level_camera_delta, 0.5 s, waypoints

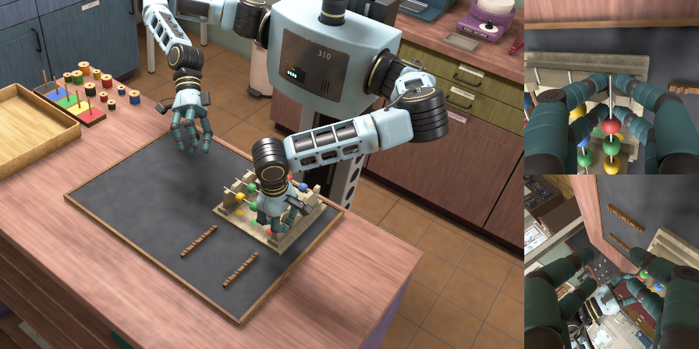R -97 780 945, 16 56 -82, 43 70 56, 33, tips 19 -25 131, 19 24 131, -19 24 131, -19 -24 131. L 110 869 809, 19 96 18, -60 26 -75, 4, tips 19 9 131, 19 -11 131, -19 -10 131, -19 9 131. Base. Camera 949, 5 67 74, 100 -8 0

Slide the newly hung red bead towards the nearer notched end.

R500500500500500501501t500500500i500500500m500500500r500500500 L493466499508495510526t500514500i500487500m500487500r500514500 B500500500
